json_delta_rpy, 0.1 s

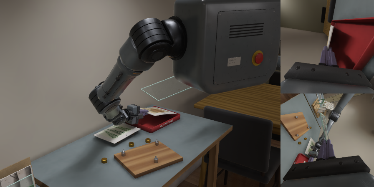R 319 -133 325, 5 98 -21, 1 21 98, 2. L 596 -33 75, 32 -93 -18, -6 17 -98, 3. Base. Camera -712 670 682, 84 -43 -32, -46 -89 -1

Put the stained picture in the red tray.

{"right": {"grip": 0.01}, "left": {"position": {"x": 0.4, "y": 0.4, "z": -3.2}, "rotation": {"roll": 0.4, "pitch": 0.2, "yaw": 0.0}, "grip": 0.00}}
